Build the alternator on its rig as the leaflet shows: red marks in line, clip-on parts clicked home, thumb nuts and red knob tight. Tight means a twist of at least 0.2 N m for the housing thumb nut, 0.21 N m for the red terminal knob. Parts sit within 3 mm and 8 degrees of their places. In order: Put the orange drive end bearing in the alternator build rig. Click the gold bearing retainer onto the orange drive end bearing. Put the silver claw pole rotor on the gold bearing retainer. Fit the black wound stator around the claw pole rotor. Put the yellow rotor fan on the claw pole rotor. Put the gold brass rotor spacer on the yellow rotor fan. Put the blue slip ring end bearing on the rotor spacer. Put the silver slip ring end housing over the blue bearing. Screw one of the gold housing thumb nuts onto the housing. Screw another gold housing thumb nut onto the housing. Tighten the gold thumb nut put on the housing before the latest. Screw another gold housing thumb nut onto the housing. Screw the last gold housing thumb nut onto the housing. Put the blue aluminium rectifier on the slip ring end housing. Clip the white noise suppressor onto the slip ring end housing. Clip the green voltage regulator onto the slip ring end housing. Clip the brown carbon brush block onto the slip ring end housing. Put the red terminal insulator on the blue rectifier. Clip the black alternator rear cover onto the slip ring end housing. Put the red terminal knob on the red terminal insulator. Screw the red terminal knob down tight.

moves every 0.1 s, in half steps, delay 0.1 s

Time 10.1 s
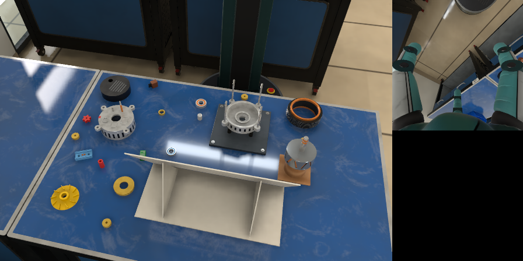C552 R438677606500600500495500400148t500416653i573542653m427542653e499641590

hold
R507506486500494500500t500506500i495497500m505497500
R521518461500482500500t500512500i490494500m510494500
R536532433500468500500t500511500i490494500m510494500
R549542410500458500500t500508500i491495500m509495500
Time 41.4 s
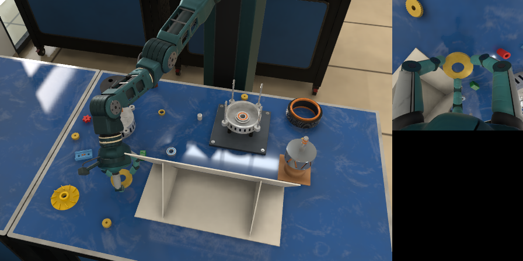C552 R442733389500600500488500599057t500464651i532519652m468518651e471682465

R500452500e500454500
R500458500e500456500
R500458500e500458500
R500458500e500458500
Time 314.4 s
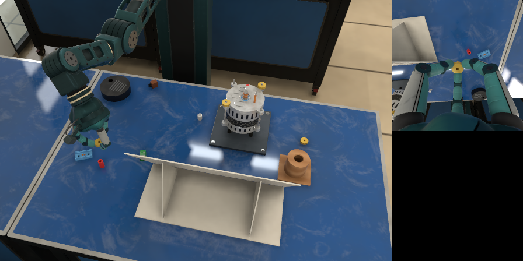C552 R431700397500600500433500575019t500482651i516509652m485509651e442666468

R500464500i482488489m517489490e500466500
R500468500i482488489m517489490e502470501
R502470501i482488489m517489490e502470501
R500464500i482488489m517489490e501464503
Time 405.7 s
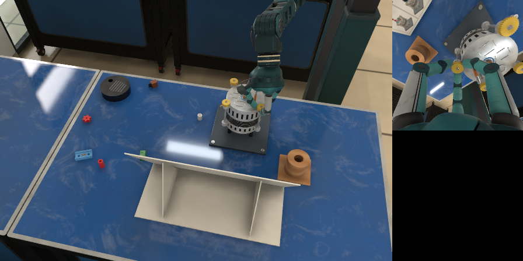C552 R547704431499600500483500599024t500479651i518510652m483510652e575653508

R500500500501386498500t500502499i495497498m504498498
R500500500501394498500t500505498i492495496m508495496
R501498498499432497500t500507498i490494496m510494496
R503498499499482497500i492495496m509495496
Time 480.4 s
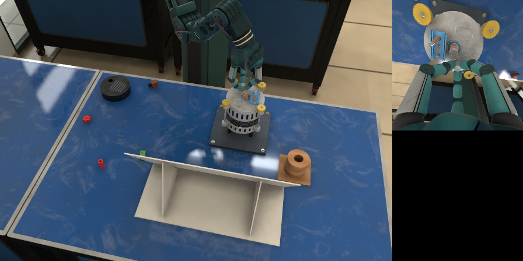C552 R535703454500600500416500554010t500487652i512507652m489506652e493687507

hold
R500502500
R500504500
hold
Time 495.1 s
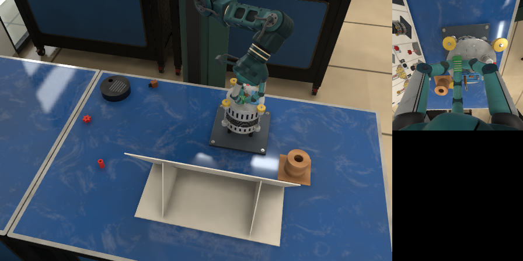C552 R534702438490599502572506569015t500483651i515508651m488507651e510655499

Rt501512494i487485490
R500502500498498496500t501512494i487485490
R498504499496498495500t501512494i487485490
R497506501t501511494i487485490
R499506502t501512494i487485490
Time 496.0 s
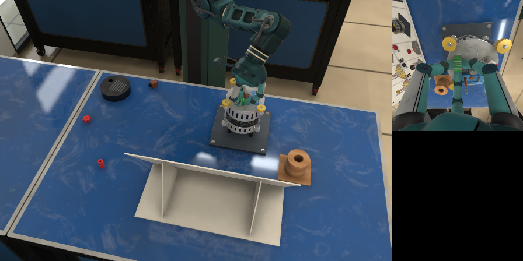C552 R533704437492600500572506569015t500483651i515508651m488507651e509658500

Rt501512494i487485490
Rt501512494i486485490m505498498
Rt501510495i488489492m504499498
Rt500504498i496495497m502499499
Rt500499500i501500500m499500500
Rt500499500m499501500
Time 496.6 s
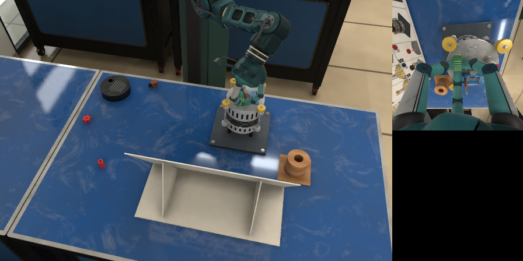C552 R533704438492600500572506569015t500483651i515509651m488507651e509658500

Rt500498500i501501500m498501500
Rt500498500i502501500m498501500
Rt500497500m497501500
Rt500498500
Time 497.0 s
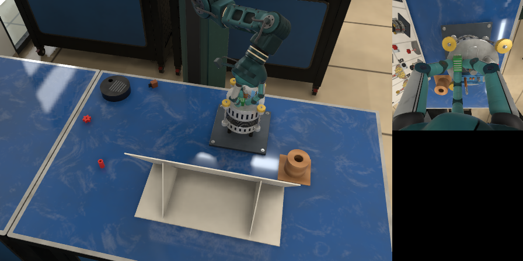C552 R533704438492600500572506569020t500480652i517510652m486508651e509658500

Rm496502501
Rt500499500i501501500m496502501
Rt500499501
Rm497502501
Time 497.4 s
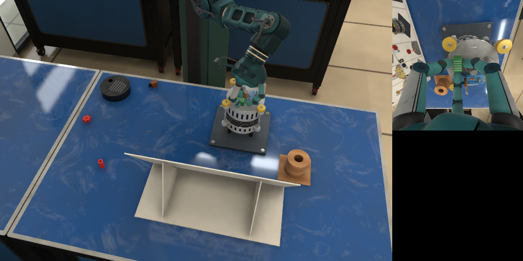C552 R533704438492600500572506569026t500478652i518511652m482510652e509658500

hold
R500498500501500498500
R500480500501500491500
R497460501500500486500
R497466501499500487500i501500501
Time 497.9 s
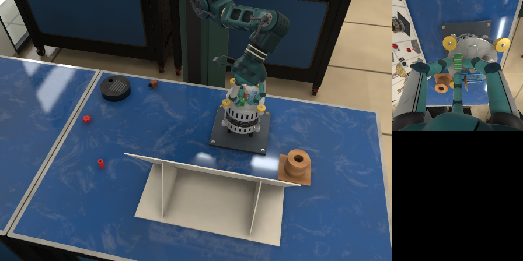C552 R534702437494600500572504569028t500477653i519511652m480511652e508658500

Rt500502500i500500501m502499500
R493500503t500504499i497498499m504498499
R488504504t500511495i487492493m514492493
R491504503t500504500i497498500m503498500
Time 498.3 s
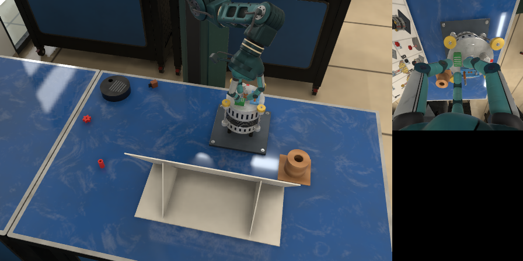C552 R533698438500600500572500569023t500481652i517510652m483510652e507660500

R494506501t500501502i500500502m501500502
Rt500499502i502501503m498501503
R500502500t500503500i498499501m502499501
Rt500505500m504498500
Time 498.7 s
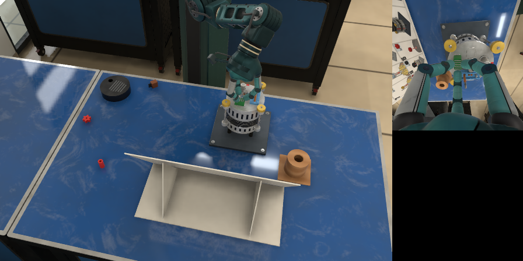C552 R531699438500600500572500569016t500484652i514508652m486508652e506661500

Ri496498500m504498500
Rt500504500i496498500m504498500
Rt500505500i496498500m504498500
Ri496498500m504498500
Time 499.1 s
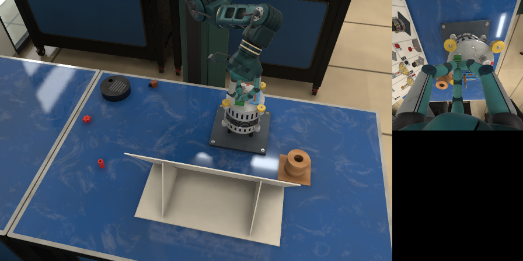C552 R532699438500600500572500569006t500489652i511506652m490506652e506661500

Rt500504500i496498500m504498500
Rt500504500i496498500m504498500
Rt500503499i497498499m503498498
Rt500505497i494497496m507496496
Rt500506497i494496496
hold
R500502500
R500506500
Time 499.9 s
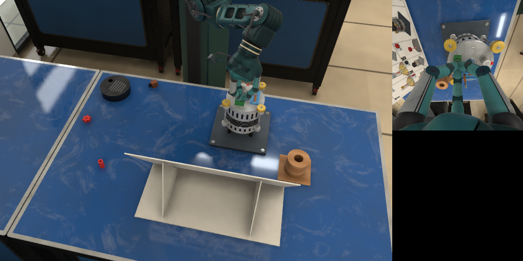C552 R532699438500600500572500569000t500493653i507504653m493504653e506661500

R500510500
R500510500
R499512502t500513493i485491491m516491490
R499516502t500526482i469482474m532482473
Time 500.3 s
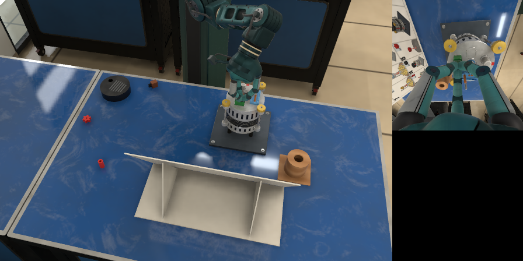C552 R532700438500600499572500569000t500493653i507504653m493504653e506661500

R500520500t500537470i459476454m542476453
R500522500t500537470i459476453m542476452
R499522502
R499522502t500536470
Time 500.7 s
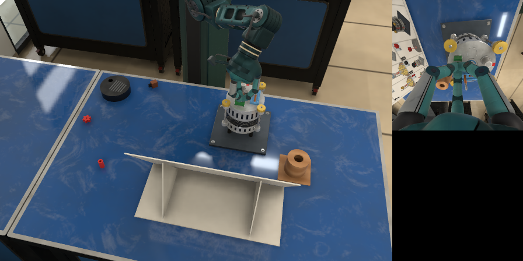C552 R532701438500600499572501569000t500495652i505503652m495503652e506661500

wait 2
R499510502
R499500502
R499494502
R499490502
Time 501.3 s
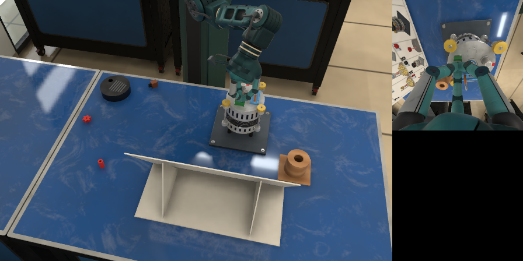C552 R532701438500600499572500569000t500495652i505503652m495503652e506661501

R499490502
R499494502
hold
hold
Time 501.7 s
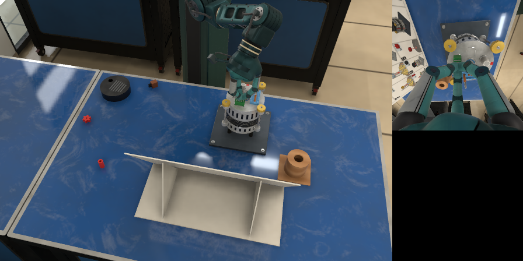C552 R532699438500600500572500569000t500495652i505503652m495503652e506661500

hold
hold
R499474502t500531474i464479460m537478459
R498450503498500499500t500511489i483490483m518490482
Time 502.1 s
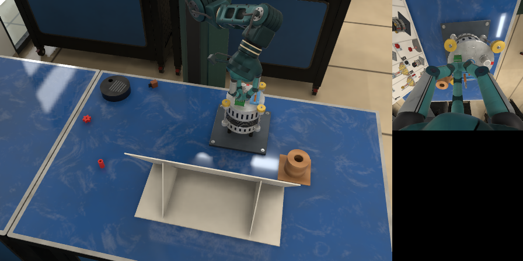C552 R532699438500600500572500569000t500495652i505503652m495503652e506661500

R488448511492504494500t500486498i509505498m491505498
R472466524487508491500t500477501i520512502m480512501
R446500543477512487500t500479503
R428530560472516484500
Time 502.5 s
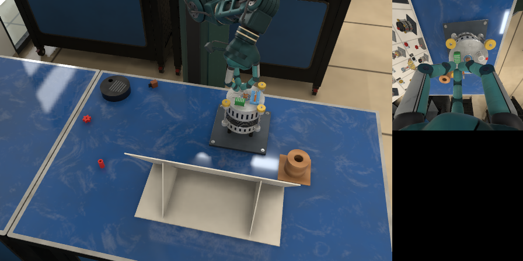C552 R529690440504600494574501567014t500482650i512507650m488507650e504663502

R416550571475520483500t500497501i505503501m495503501
R412556573480524487500i501501500m499501500
R410560572488524492500t500501500
R411562570496522495500
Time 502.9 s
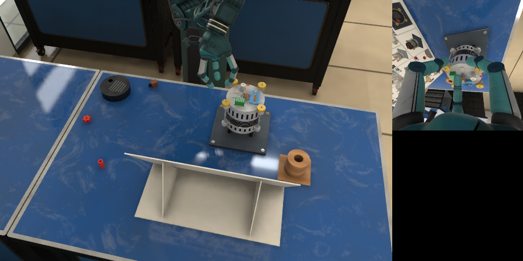C552 R515697452512596476582504558041t500471652i525514653m475514652e489683520

R412560569499522497500i499500500m501500500
R414560570503524499500t500501500
R413558572504524501500
R413558572506522502500
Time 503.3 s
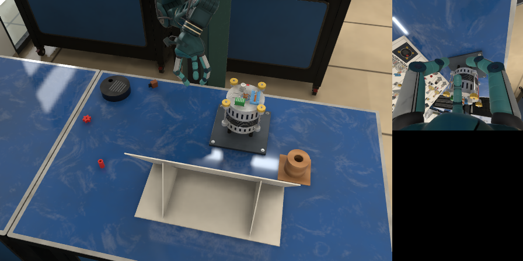C552 R495711468511595471591502541040t500472652i524514653m476514652e474692539

R414558570511522505500
R415558568517524507500
R415556565523524506500
R417556565527522506500
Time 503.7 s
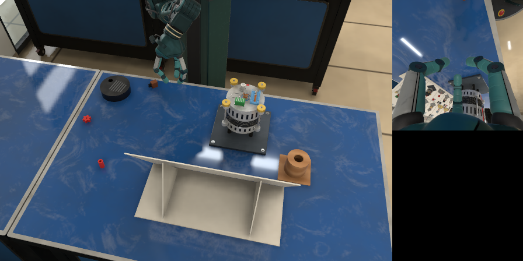C552 R476723484504597476597502525039t500473652i524514653m476514652e464694555

R425550558525520505500
R436542551525516502500
R454530536519512501500
R470520523512508501500
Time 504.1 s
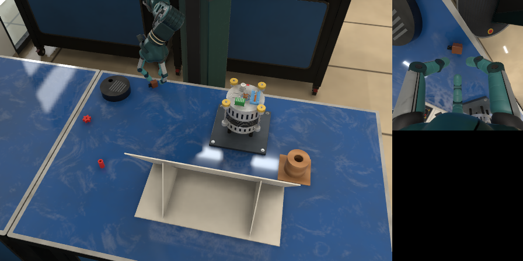C552 R462733496500600492599501512039t500473652i524514653m476514652e462694564

R485510512
R495502504502502501500
hold
hold
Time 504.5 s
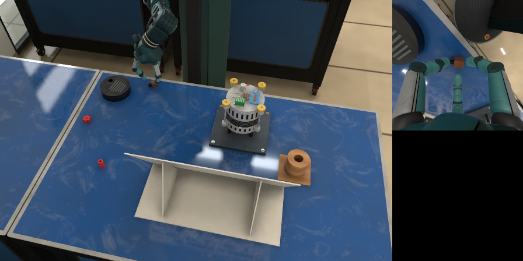C552 R456736501500600500600500507039t500473652i524514653m476514652e462694565

hold
hold
R501500498
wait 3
R502504501500498500500
R503510502500496500500
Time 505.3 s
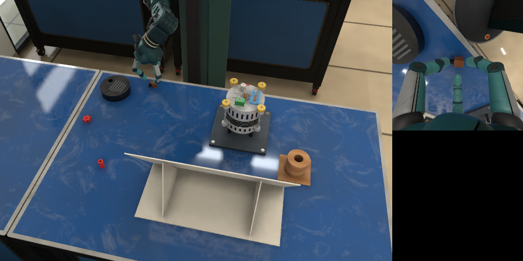C552 R456736500500600500600500507039t500473652i524514653m476514652e462694565

R503520502
R502526501
R500522500
R500512500
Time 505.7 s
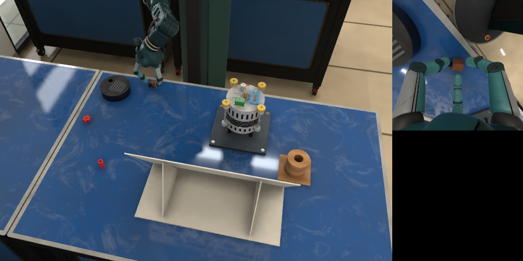C552 R457741501500600500600500509039t500473652i524514653m476514652e462694566

R500506500
R500502500
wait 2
Rt500505500i495497500m505497500
Rt500511500i490494500m509495500
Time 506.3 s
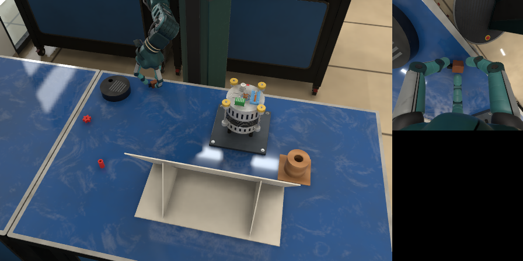C552 R457742501500600500600500509039t500473652i524514653m476514652e462694566

Rt500512500i489494500m510494500
Rt500502499i496498498m503498499
Rt500505497i492495495m508495496
Rt500510495i487492492m515492492
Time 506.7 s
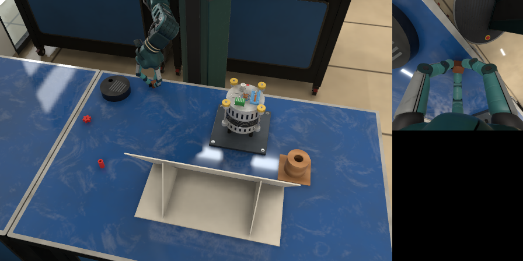C552 R457742501500600500600500509021t500482653i516509653m482510653e462694566

Rt500512495i485491492m517490491
hold
Rt500508496i490494494m517490490
Ri490495495m517490490
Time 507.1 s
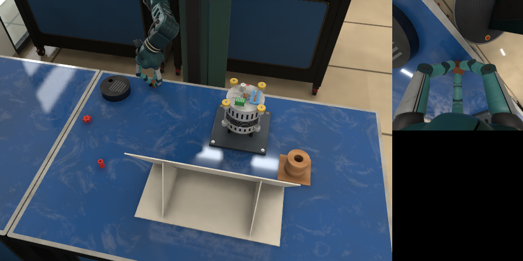C552 R457742501500600500600500509015t500486651i511507650m482510653e462694566

Ri490495495
Ri490496495
hold
Rt500504498i495498498m509495496
Rt500499500i499500500m501500500
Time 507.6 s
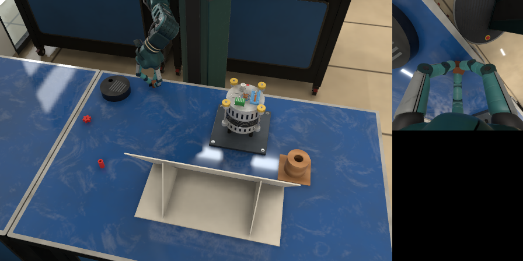C552 R457742501500600500600500509015t500486651i511507650m482510652e462694566

Ri501500500m499500500
Rt500499500i501501500m499500500
Rt500498500i502501500m499501500
Rt500497500i503502500m498501499
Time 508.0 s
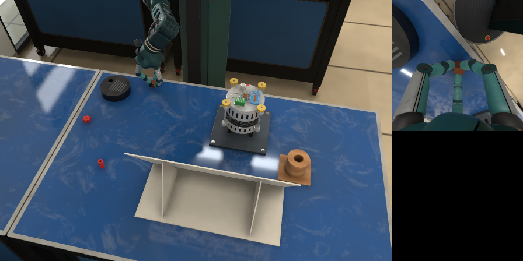C552 R457742501500600500600500509019t500484651i513507650m480512653e462694566

Rt500491501i509505501m495503499
Rt500491501i509505501
Ri507504501m498501500
Rt500497501
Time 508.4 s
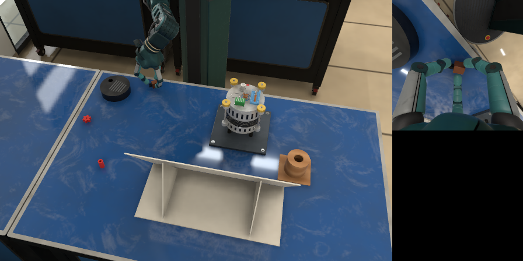C552 R457742501500600500600500509035t500475652i521512651m476514652e462694566

Ri502501501
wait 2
R500498500
R500490500e500490500
R500474500e500474500
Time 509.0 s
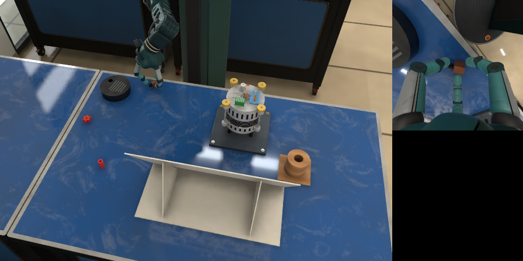C552 R457741501500600500600500509038t500473653i524514652m476514652e462694566

R500458500e500460500
R500452500e500456500
R500454500e500456500
R500466500e500460500
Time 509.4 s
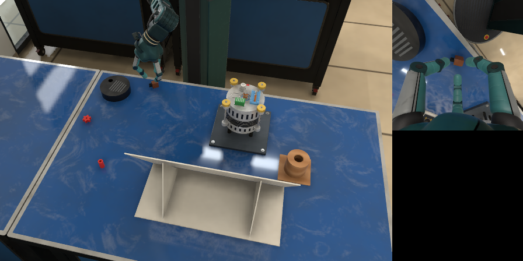C552 R457732501500600500600500509038t500473653i524514652m476514652e462686566

R500484500e500476500
hold
hold
hold
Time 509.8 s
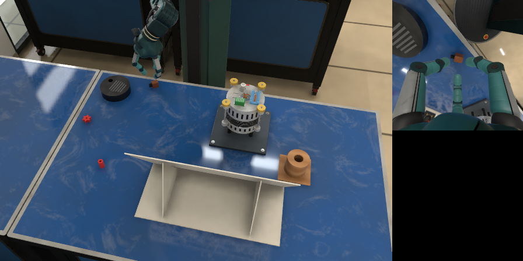C552 R457729501500600500600500509038t500473653i524514652m476514652e462681566

hold
R503516499500510500500
R504532501500520500500
R506534499500520500500
R504526498500516500500
